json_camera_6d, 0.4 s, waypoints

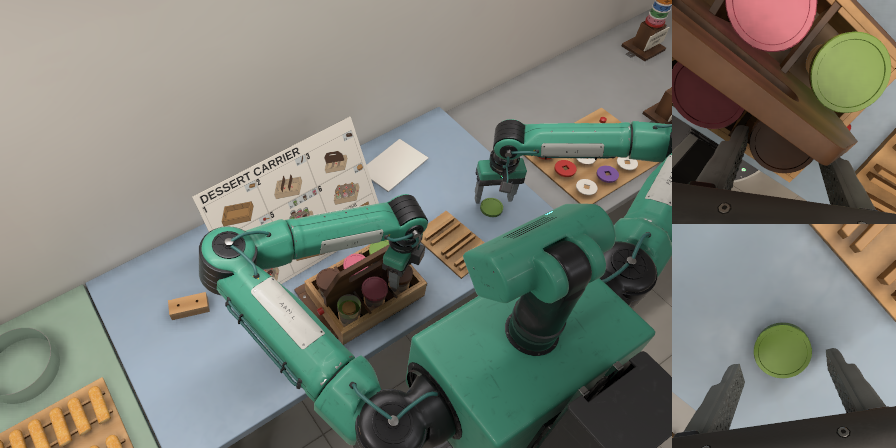R 407 -70 1572, 3 60 80, -100 6 0, 73. L 149 108 1396, 4 59 81, 47 -72 50, 62. Base. Camera 1280, -3 -60 -80
{"right": {"position": [0.407, -0.070, 1.572], "rotation": [0.051, 0.798, -0.601, -0.998, 0.060, -0.004], "gripper": 0.073}, "left": {"position": [0.149, 0.108, 1.396], "rotation": [-0.881, -0.363, 0.304, 0.472, -0.725, 0.502], "gripper": 0.062}, "base": [0.000, 0.000, 0.000]}

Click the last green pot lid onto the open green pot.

{"right": {"position": [0.409, -0.050, 1.597], "rotation": [0.051, 0.799, -0.600, -0.998, 0.061, -0.003], "gripper": 0.073}, "left": {"position": [0.152, 0.085, 1.344], "rotation": [-0.882, -0.354, 0.311, 0.470, -0.720, 0.511], "gripper": 0.062}, "base": [0.000, 0.000, 0.000]}
